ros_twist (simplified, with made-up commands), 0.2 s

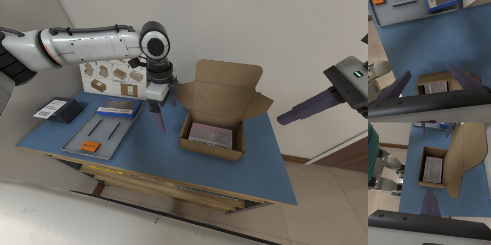R 434 -217 213, 5 43 -90, 100 -7 2, 0. L 454 145 128, 5 0 -100, 100 -6 5, 128. Base. Head 12 50. Camera 145 16 480, 63 13 -77, 21 -98 0

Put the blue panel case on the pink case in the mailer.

right_twist: {linear: {x: 0.000, y: 0.000, z: 0.000}, angular: {x: 0.00, y: 0.00, z: 0.00}}
right_gripper: {position: 0.000}
left_twist: {linear: {x: 0.031, y: 0.234, z: -0.009}, angular: {x: 0.00, y: 0.05, z: 0.02}}
left_gripper: {position: 0.128}
cmd_vel: {linear: {x: 0.000, y: 0.000}, angular: {z: 0.00}}
head: {pan: 0.00, tilt: 0.00}
